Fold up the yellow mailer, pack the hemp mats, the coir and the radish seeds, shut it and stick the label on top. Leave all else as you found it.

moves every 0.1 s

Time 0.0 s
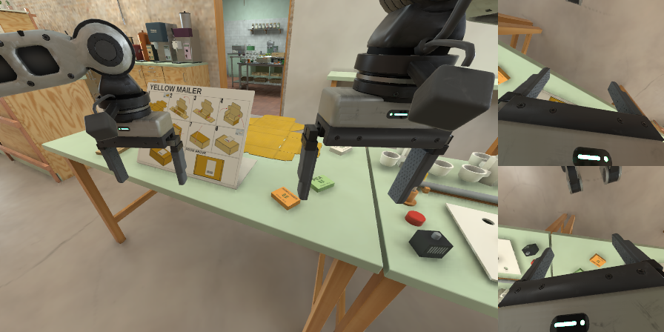C532 R534542296500600500400500506110e602500274 L454556323500600500400500506110e395513283 E503533

hold
R504503503499511501500
R510508508498528503500
R513512511497538504500
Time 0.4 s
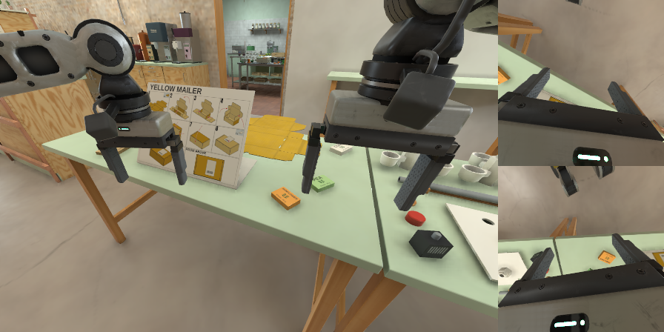C532 R537544298497600498406498533110e604501273 L454556323500600500400500506110e395513283 E503533

R514513512496541504500e513505490
R514513513496541503500e512504489
R514512513497541503500e512506490
R514512513497541504500e512507490
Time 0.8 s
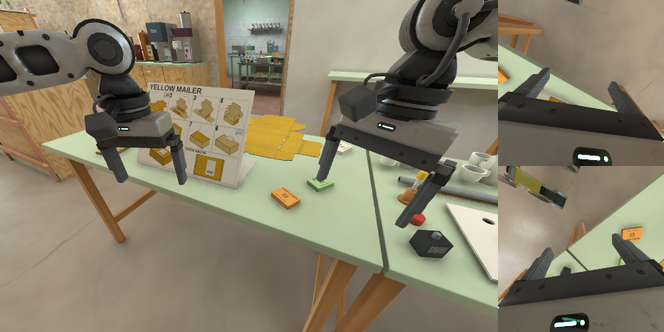C532 R543550303490599497444497583110e609504269 L454556323500600500400500506110e395513283 E503533

R514512513497540504500
R514512513497540503500
R513512513497541503500
R510509509498530503500
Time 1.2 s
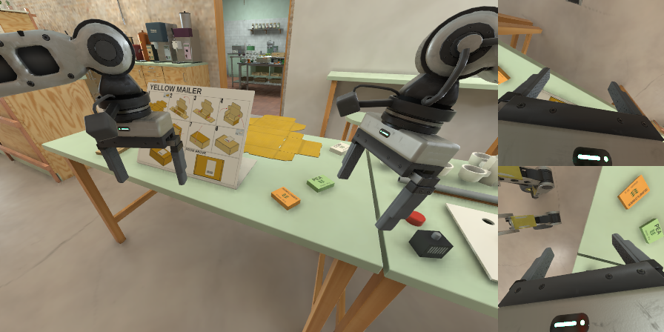C532 R549555309483599500500500600110e614507265 L454556323500600500400500506110e395513283 E503533

R505504504499513501500
R501500501500503500500
hold
hold
hold
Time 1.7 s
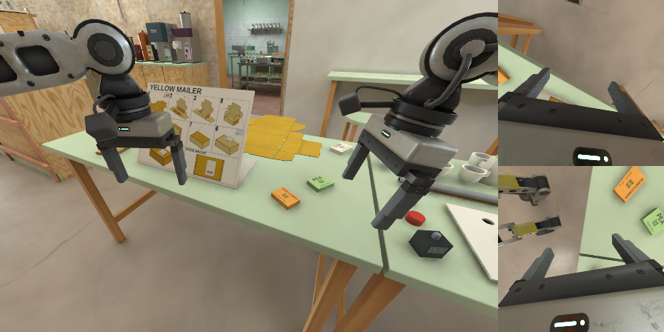C532 R549555309483598501507500600110e615508264 L454556323500600500400500506110e395513283 E503533

hold
L501500501501500500500
L502501504502501499500
L504501508505502499500
L507502513507502499500
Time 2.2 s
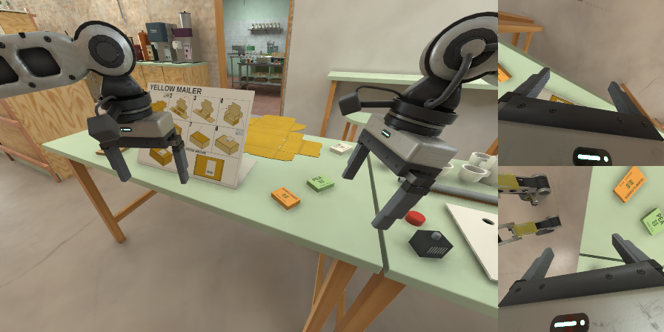C532 R549555309483598501506500600110e615508264 L455556325501600504400501508110e395513283 E503533

L510502517509503498500e503497502
L512501521512504497500e503496501
L514500524515506497500e502498501
L517498527517508497500e503498502
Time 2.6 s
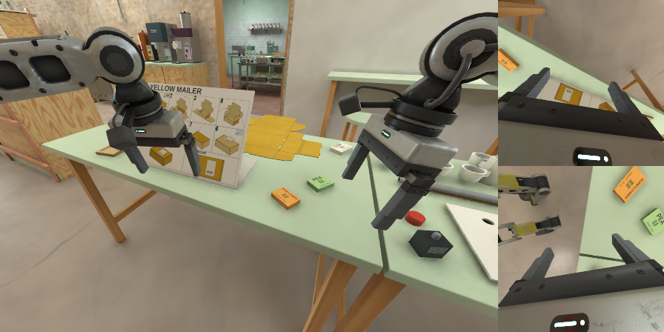C532 R549555309483598501506500600110e615508264 L460556334505598521401503514110e396512284 E503533

R500500500 L520495529518509497500e504498503
L523492530520511496500e504498503
L527489530523513496500e504497502
L532485529525516496500e505497503
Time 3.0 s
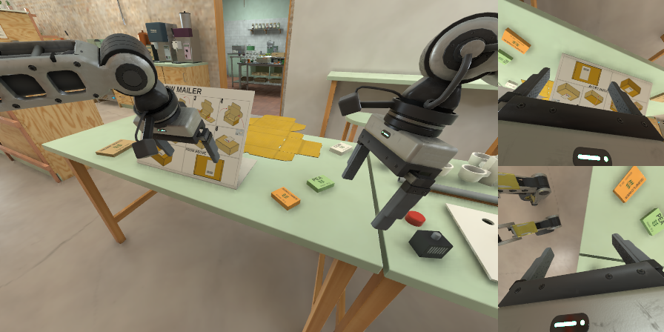C532 R549555309483598501506500600110e615508264 L470553347516587547405501531110e398511286 E503533

L536481526526519497500e505497503
L539478522527522498500e504498503
L542474517529525499500e504499503
L543471511531528500500e502502503
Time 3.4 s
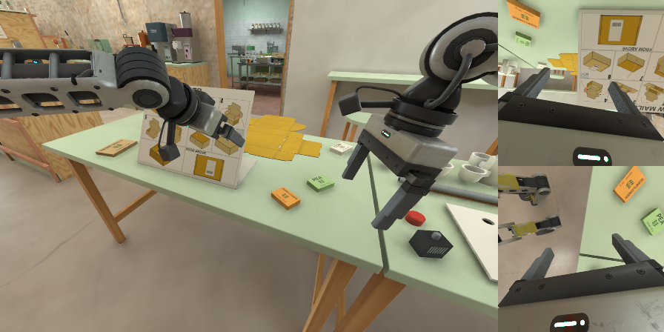C532 R549555309483598501506500600110e615508264 L487544357538562569420485558110e401509288 E503533

L539469506534529502500e500507503
L530471502536528505500
L521473500537526507500
L514476497538524509500
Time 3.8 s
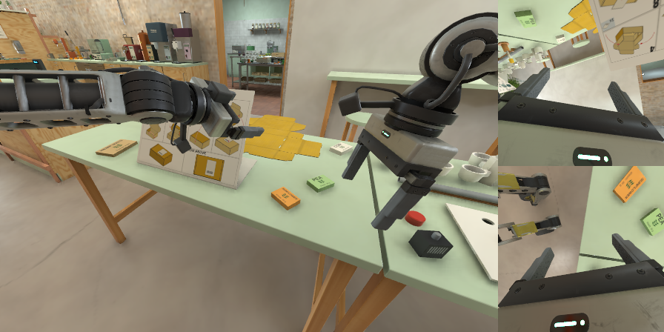C532 R549555309483598501506500600110e615508264 L501531358566527570450446568110e400514288 E503533

L509480493540522512500
L508484486541521514500
L511486476542523515500
L517489464543526517500
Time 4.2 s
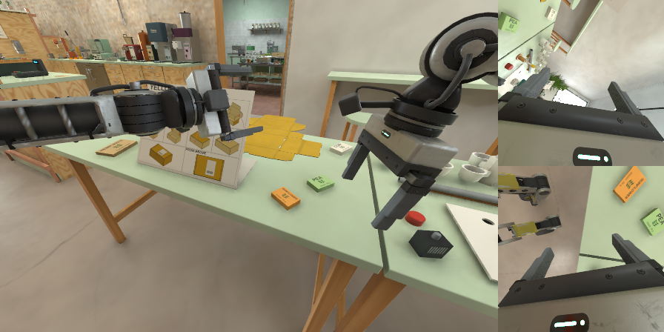C532 R549555309483598501506500600110e615508264 L505523351585503553484406531110e396521287 E503533

L521495454542529518500
L520502448539531520500
L515511447537532521500e504490501
L508521450534531523500e505492502
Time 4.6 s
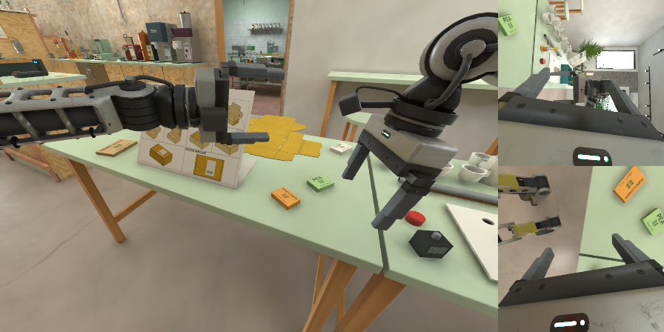C532 R549555309483598501506500600110e615508264 L513524330599510513514406470110e396519287 E503533

L499529456531530524500e505491502
L490533463529528525500e505489501
L481536472527526526500e505488500
L474536481524525527500e505488500
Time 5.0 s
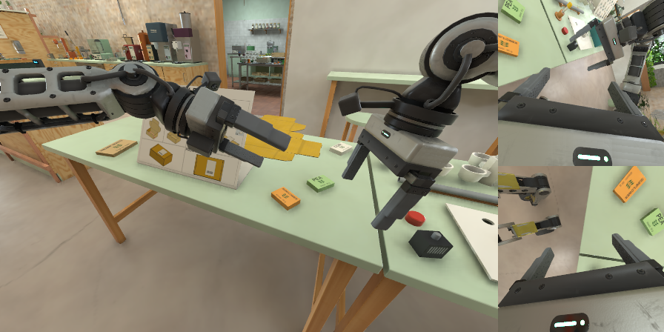C532 R549555309483598501506500600110e615508264 L509538313587547485521437425110e398515287 E503533

L469534490521523527500e505488500
L465530497519520526500e506488500
L462525501517518525500e505489499
L462519505515516525500e504490499
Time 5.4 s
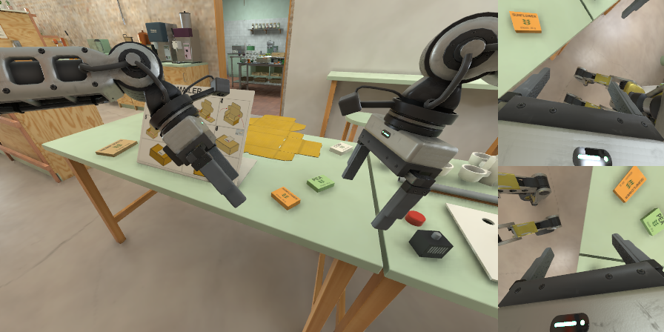C532 R549555309483598501506500600110e615508264 L494552311556581482512471405110e400510287 E503533

L462514508513513524500e505491500
L464509510511511522500e503492499
L467505511510509520500e504492499
Re499497499 L470502510508507518500e503493499
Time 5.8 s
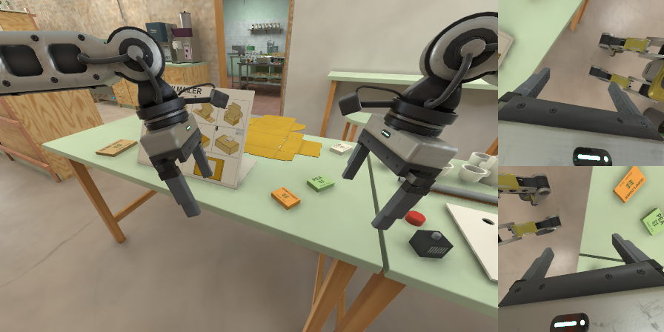C532 R549555309483598501506500600110e615508264 L478556316524597491501491400110e401507287 E503533

L474500508506505515500
L479499507505504512500
L483498506504503510500
L488497505503502507500
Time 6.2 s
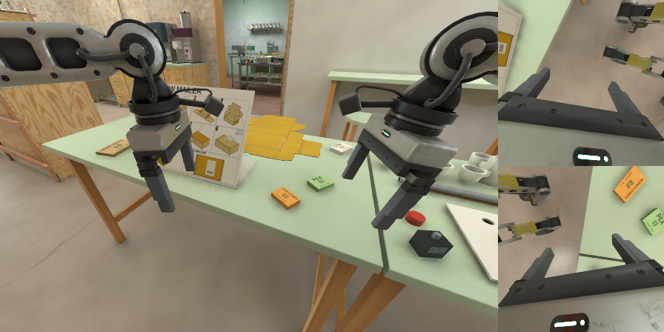C532 R549555309483598501506500600110e615507263 L468556319504600498495499400110e402504286 E503533

L493499503502501504500
L497500501501501502500
hold
hold
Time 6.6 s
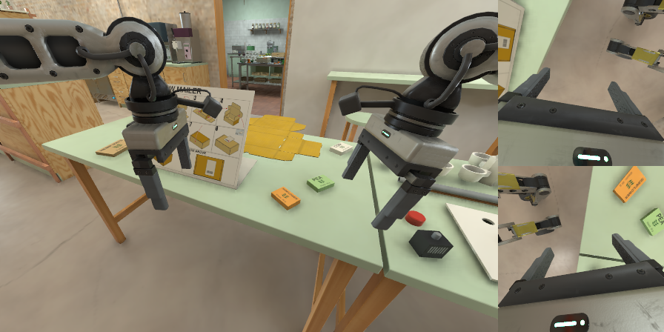C532 R549555309483598501506500600110e615507263 L466555320500600500494500400110e402504286 E503533

R500499500 L500499500
R500494500e500494500 L500494500e500496502
R500486500e500485500 L500486500e500488502
R500479500e500479500 L500479500e501480501
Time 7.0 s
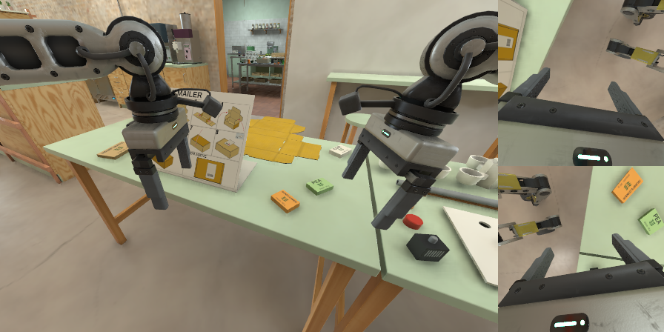C532 R549555309483598501506500600110e615508263 L466555320500600500494500400110e402506286 E503533

R500475500e499477500 L500475500e501477500
R500474500e499477500 L500474500e501477500
R500476500e499478500 L500476499e501478500
R500480500e500480500 L500480500e501479500
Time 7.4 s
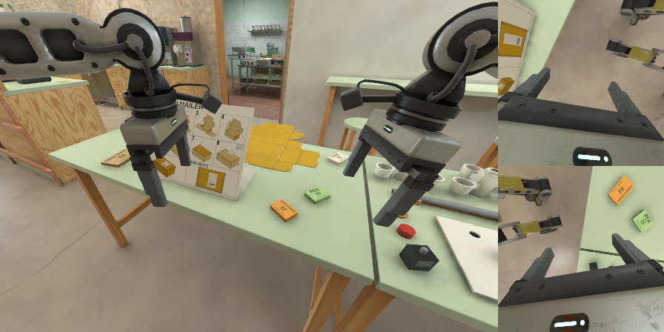C532 R549553309483598501506500600110e614508263 L466554320500600500494500400110e402505286 E503533

R500486500e500482501 L500485500e500482501
R500493500e501488501 Le500489501
hold
hold
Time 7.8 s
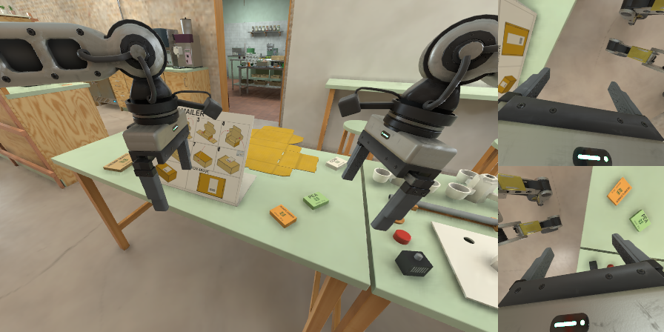C532 R549556309483598501506500600110e615507263 L466556320500600500494500400110e402504286 E503533

hold
hold
hold
B501500504
B502500511
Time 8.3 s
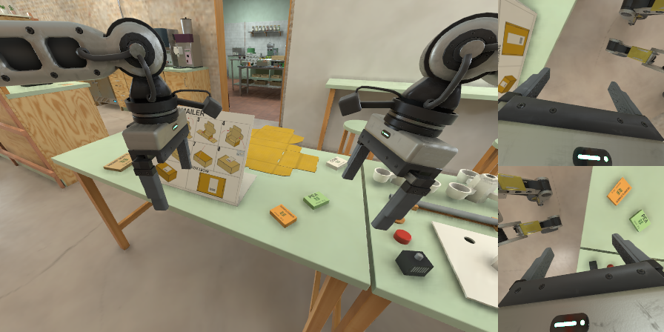C532 R549555309483598501506500600110e615507263 L466556320500600500494500400110e402504286 E503533

B503500519
B505500527
R499500500 B506500535
L499500500 B507500543
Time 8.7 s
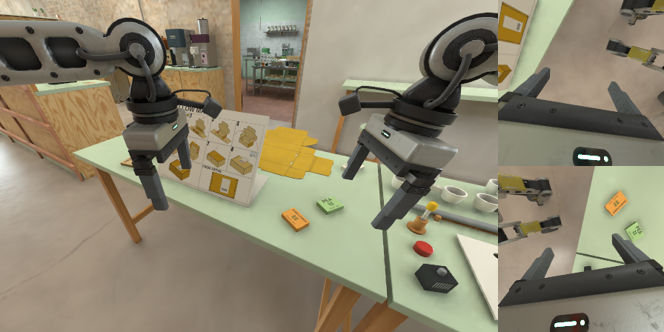C532 R549555309483598501506500600110e614507263 L466556320500600500494500400110e402504286 E503533

B509501550
B510501556
B511501562
B511500567
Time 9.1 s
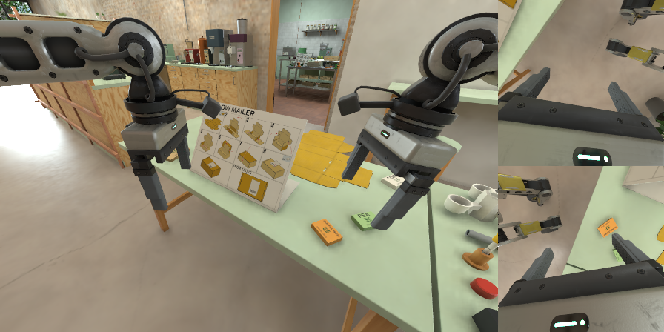C532 R549555309483598501506500600110e614507263 L466556319500600500494500400110e402504286 E503533

R499500500500499500500 B512500571
B513501575
L499500500 B514501578
B514501580
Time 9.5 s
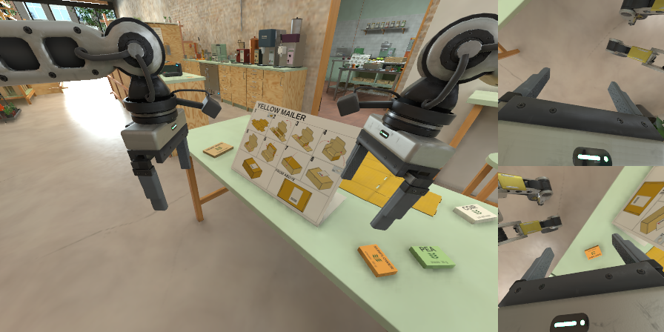C532 R549556309483598501505500600110e614507264 L466556319501600500494500400110e402505286 E503533

L500500500500499501500 B514501581
B514501581
L500500500500500500500 B514501581
B514501580
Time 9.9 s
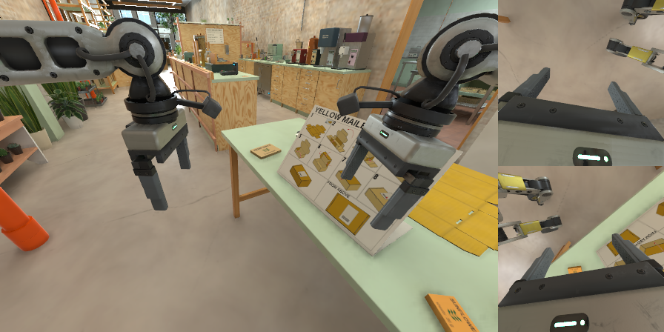C532 R549556309483598501506500600110e614507264 L466556320500600500494500400110e402504286 E503533

B513501577
B513501574
B512501570
B511501566
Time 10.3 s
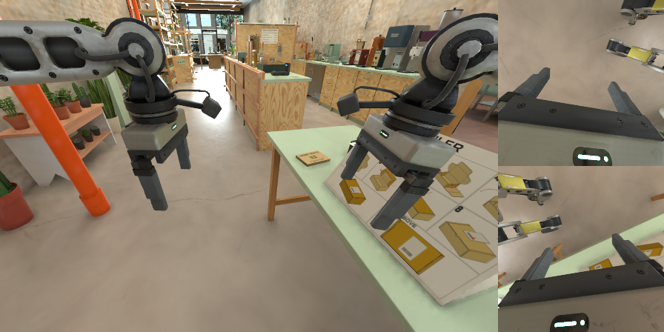C532 R549555309483599501506500600110e614507264 L466556319500600500494500400110e402504286 E503533

B510501561
B510500555
B509500548
R501500500 B507500540
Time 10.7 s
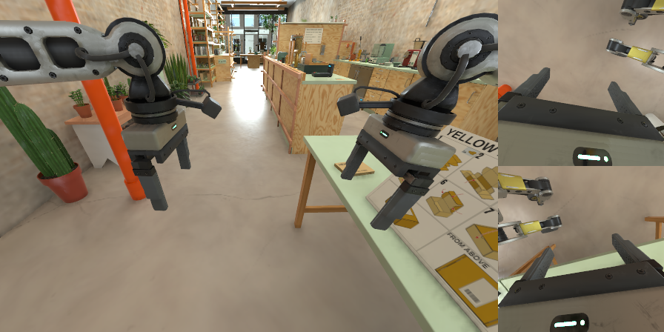C532 R549556309483599501506500600110e614507264 L466556319500600500494500400110e402504286 E503533

B505501533
L501499500 B504500526
B503500518
R502500500500501500500 B502500509
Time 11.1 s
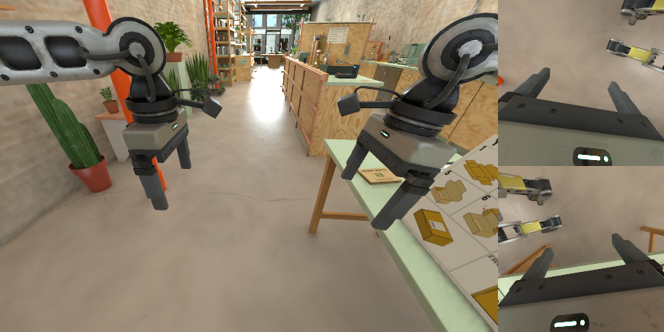C532 R549555309483599501506500600110e614507264 L466555320500600500494500400110e402504286 E503533

L501500500 B502500502
B505500500
B510500501
B516500501
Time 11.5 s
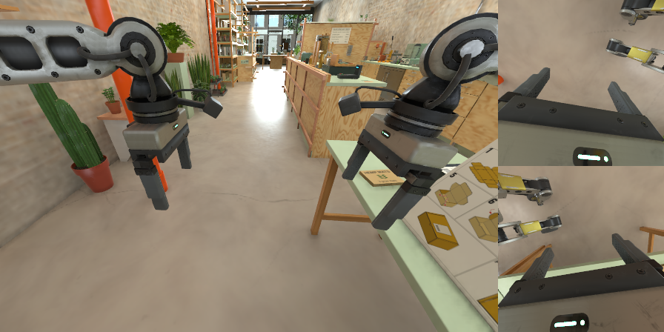C532 R550555309483599501506500600110e615507264 L466555320500600500494500400110e402504286 E503533

B522500501
B527500502
B532500503
B537500503
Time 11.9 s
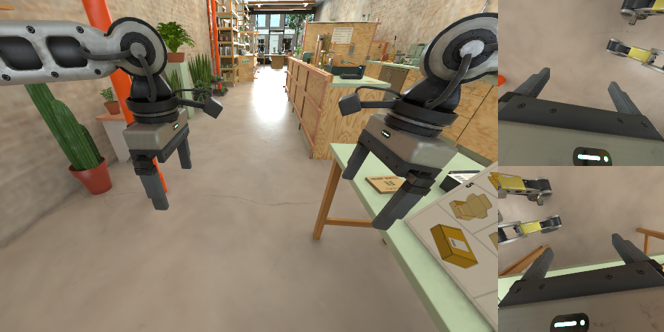C532 R550555309483599501506500600110e615507264 L466555320500600500494500400110e402504286 E503533

B542500503
B546500503
B550500504
B554500504
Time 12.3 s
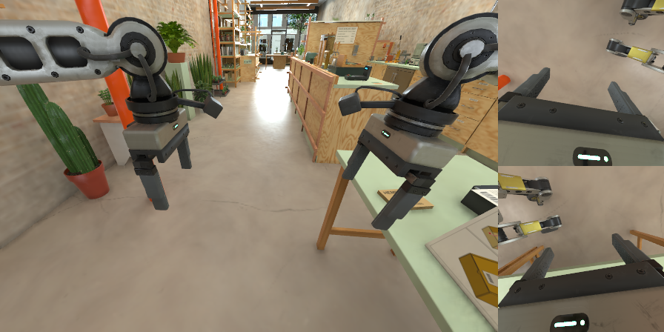C532 R550555309483599501506500600110e615507264 L466555320500600500494500400110e402504286 E503533

B557501504
B561501504
R499500500 B564500505
B566500505
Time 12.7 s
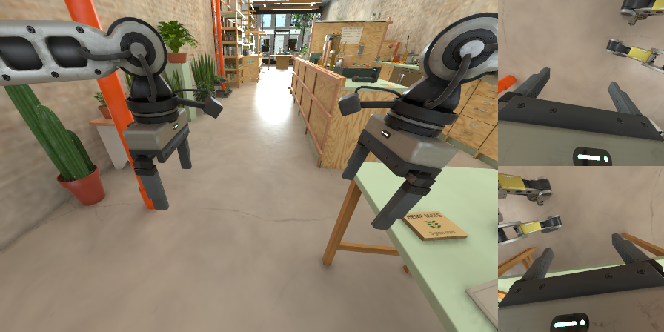C532 R549555309483599501506500600110e615507264 L466555320500600500494500400110e402504286 E503533

B568500505
B570500505
B572501505
B573501506
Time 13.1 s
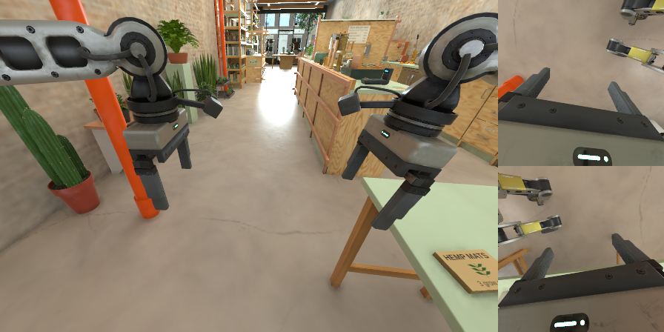C532 R549555309483599501506500600110e614507264 L466555320500600500494500400110e402504286 E503533

B573500506
B573500505
B573500505
B572501505
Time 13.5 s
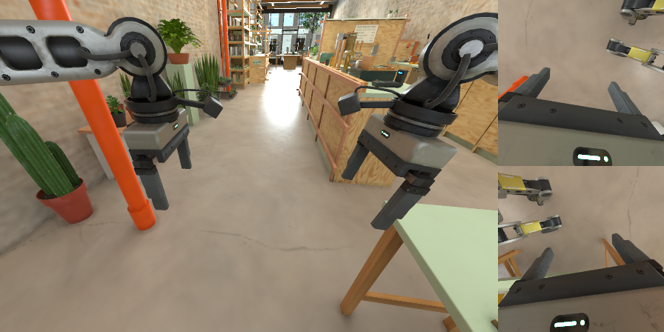C532 R549555309483599501506500600110e614507264 L466555320500600500494500400110e402504286 E503533

B571501505
B570500505
B568500505
B565500505
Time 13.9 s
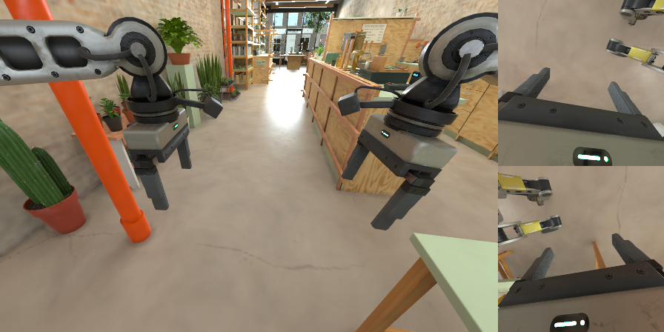C532 R549555309483599501506500600110e614507263 L466556320500600500494500400110e402504286 E503533

B563500505
B560500505
B556501504
B552501504
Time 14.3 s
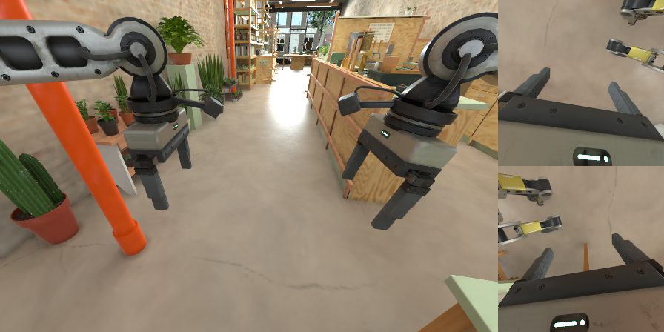C532 R549555309483599501506500600110e614507263 L466556320500600500494500400110e402504286 E503533

B549500503
B545500503
B540500503
B535500503
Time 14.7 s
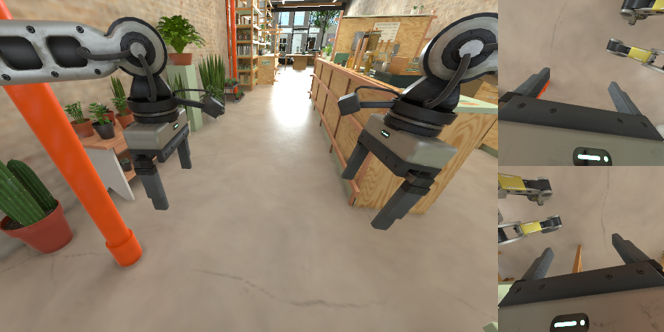C532 R549555309483599501506500600110e614507263 L466556320500600500494500400110e402504286 E503533

B530500502
B524500502
B519500501
B514500501
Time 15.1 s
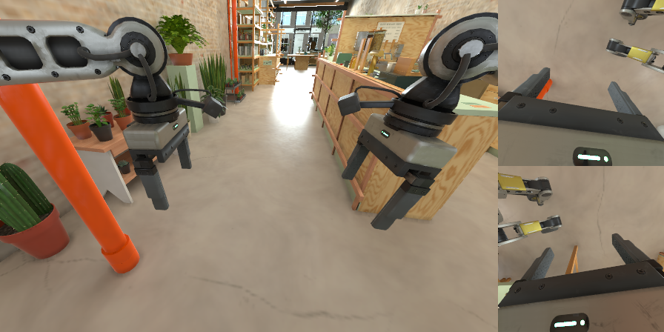C532 R549555309483599501506500600110e615507263 L466556320500600500494500400110e402504286 E503533

B509500501
hold
B502500499
B505500496
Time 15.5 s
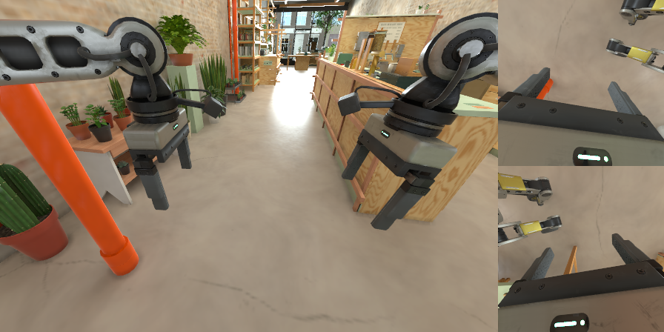C532 R549555309483599501506500600110e615507264 L466555320500600500494500400110e402504286 E503533

B509500493
B512500490
B515500488
B519500486
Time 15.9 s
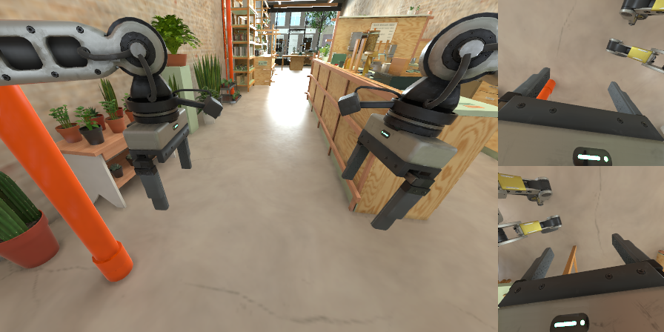C532 R549555309483599501506500600110e615507264 L466555320500600500494500400110e402504286 E503533

B522499483
B525499480
R501500500 B528499477
B531500475
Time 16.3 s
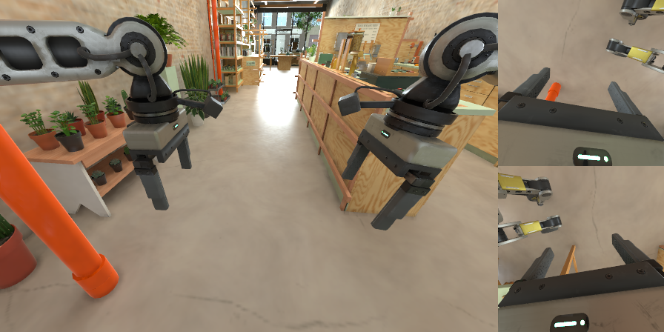C532 R549555309483599501506500600110e615507264 L466555320500600500494500400110e402504286 E503533

B534500473
B537499470
B540498467
R501501500 B543498465
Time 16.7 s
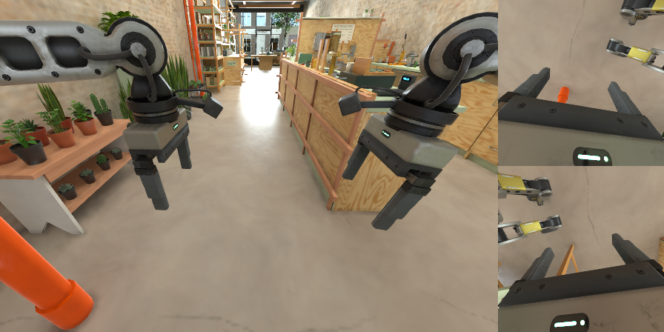C532 R550555309483599501506500600110e615507263 L466555320500600500494500400110e402504286 E503533

B546499464
B549499462
B551498459
B553497457
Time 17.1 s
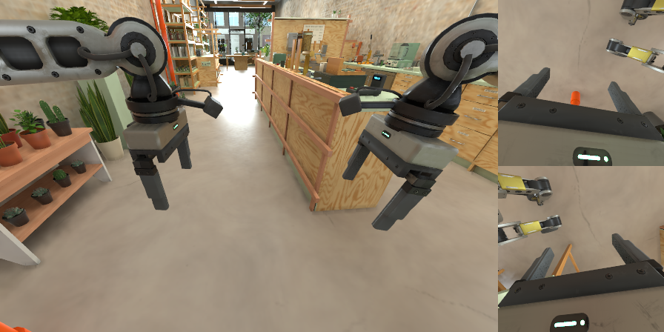C532 R550555309483599501506500600110e615507263 L466556320500600500494500400110e403504286 E503533

L501500500500501500500 B556498455
B558498453
B560497452
B562497450
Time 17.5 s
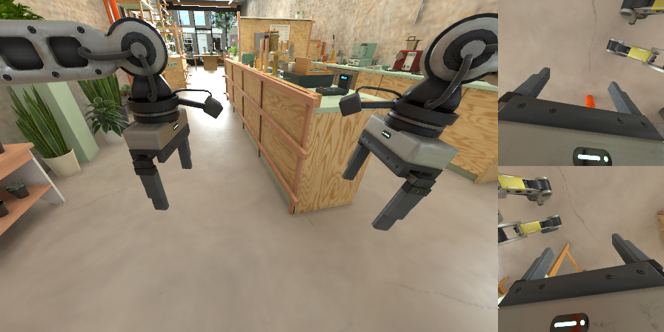C532 R550555309483599501506500600110e615507263 L466556320500600500493500400110e403504286 E503533

L501500500 B564497449
R500500500 B566497447
B567497446
B569496445
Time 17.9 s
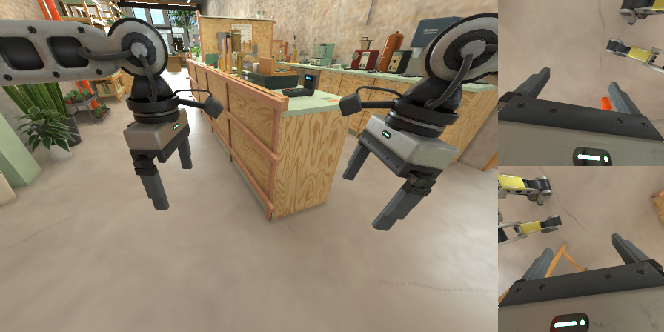C532 R550555309483599501506500600110e615507263 L466556320500600500493500400110e403504286 E503533

B570496444
B571496442
B572496441
B573496441
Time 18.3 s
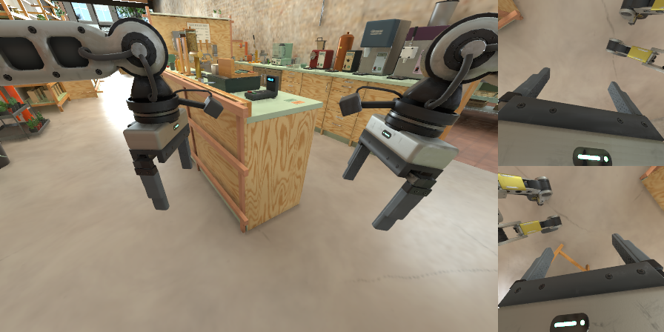C532 R550555309483599501506500600110e615507263 L466556320500600500493500400110e403504286 E503533

B574496441
B575496440
B575496440
B575496440
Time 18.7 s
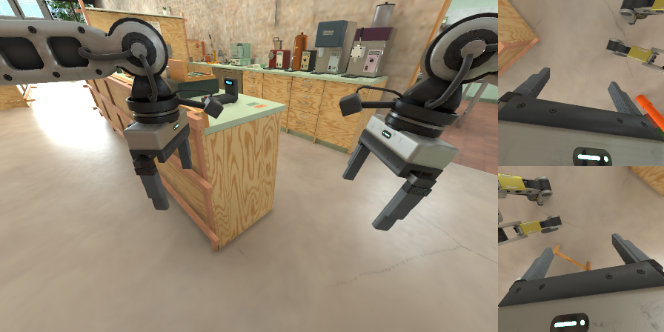C532 R550555309483599501506500600110e615507263 L466556320500600500493500400110e403504286 E503533

B576496439
B576496439
B575496440
B575496440
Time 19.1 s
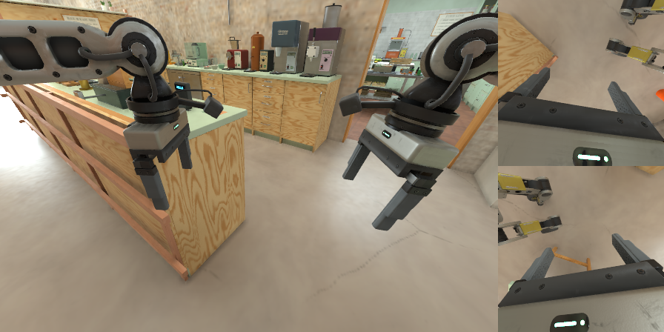C532 R550555309483599501506500600110e615507263 L466556320500600500493500400110e403504286 E503533

B574496440
B574496440
B573496441
B572496442
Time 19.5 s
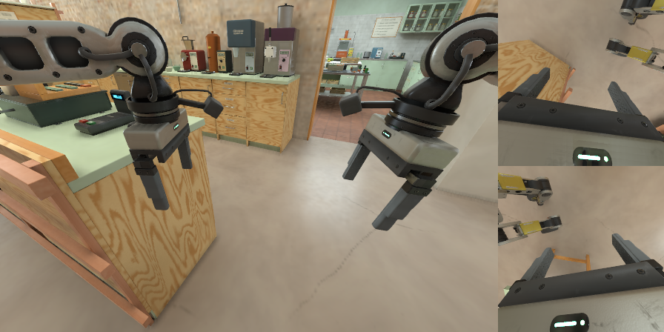C532 R550555309483599501506500600110e615507263 L466556320500600500493500400110e403504286 E503533

B571496443
B570497444
B569497445
B567497446
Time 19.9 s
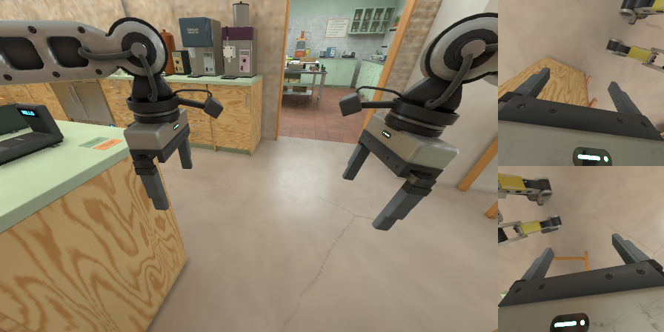C532 R550555309483599501506500600110e615507263 L466556320500600500493500400110e403504286 E503533

B566497447
B564497449
B562497451
B560497452
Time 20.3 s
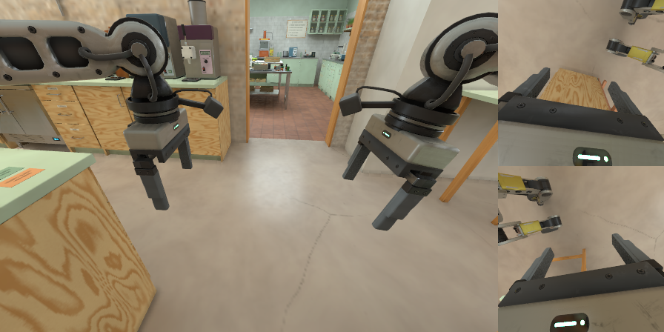C532 R550555309483599501506500600110e615507263 L466556320500600500493500400110e403504286 E503533

B557497453
B555498455
B553498457
B551498460
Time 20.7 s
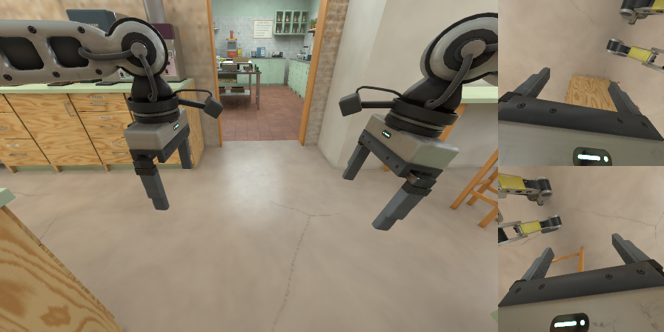C532 R550555309483599501506500600110e615507263 L466556320500600500493500400110e403504286 E503533

B548498462
B545499464
B543499465
B540499468
